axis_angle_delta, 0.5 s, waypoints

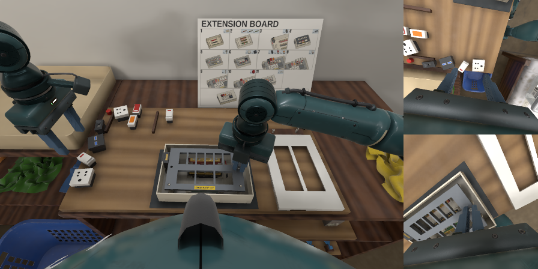R 378 -97 76, 0 0 -100, -38 -92 0, 8. L 397 297 164, -1 0 -100, -99 11 0, 58. Base. Head 0 49. Camera 107 0 505, 66 0 -75, 0 -100 0

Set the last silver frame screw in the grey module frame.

right position: 0.0 -0.1 0.0; gripper: 2.3
base: 0.0 0.0 0.0
head: -0.1 0.0
